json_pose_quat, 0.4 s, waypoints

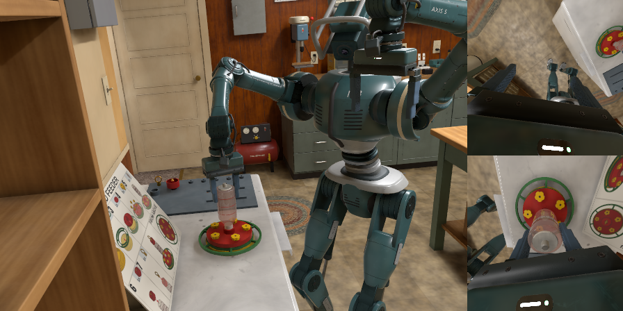R 537 -98 159, 0 0 -100, 92 -39 0, 54. L 434 318 444, 0 0 -100, 0 -100 0, 110. Base. Camera 1187 716 653, -61 -72 -34, -74 67 -8
{"right": {"position": [0.537, -0.098, 0.159], "rotation": [0.001, 0.834, 0.552, 0.001], "gripper": 0.054}, "left": {"position": [0.434, 0.318, 0.444], "rotation": [0.000, -1.000, 0.000, -0.001], "gripper": 0.110}, "base": [0.000, 0.000, 0.000]}

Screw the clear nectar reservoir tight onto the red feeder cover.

{"right": {"position": [0.537, -0.098, 0.158], "rotation": [0.001, 0.835, 0.551, 0.001], "gripper": 0.066}, "left": {"position": [0.435, 0.318, 0.444]}}
